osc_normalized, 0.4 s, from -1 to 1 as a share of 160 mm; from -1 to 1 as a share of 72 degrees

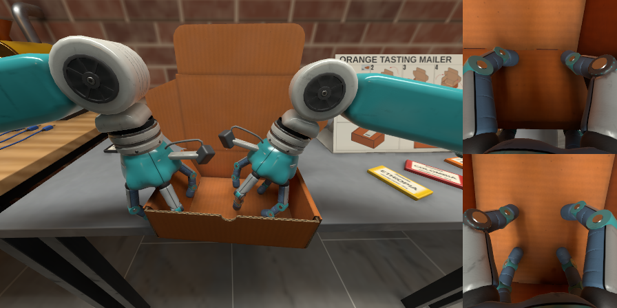R 379 -38 805, 0 34 -94, 70 -67 -24, 64, tips 0 -39 123, 38 0 123, 0 39 123, -39 0 123. L 354 114 812, 0 -9 -100, -75 -66 6, 50, tips 0 39 124, 39 0 123, 0 -25 123, -25 0 123. Base. Head 0 33. Camera 165 0 1045, 84 0 -54, 0 -100 0

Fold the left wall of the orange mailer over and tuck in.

[0.000, 0.000, 0.000, 0.000, 0.000, 0.000, -0.07, 0.000, 0.000, 0.000, 0.000, 0.000, 0.000, 0.000, 0.000, 0.000, 0.000, 0.000, 0.000, -0.001, 0.008, 0.010, -0.073, 0.004, 0.002, 0.73, 0.000, -0.109, -0.030, -0.151, 0.000, -0.049, 0.000, 0.129, -0.067, 0.130, 0.000, -0.067, 0.000, 0.000, 0.000, 0.000, 0.000]
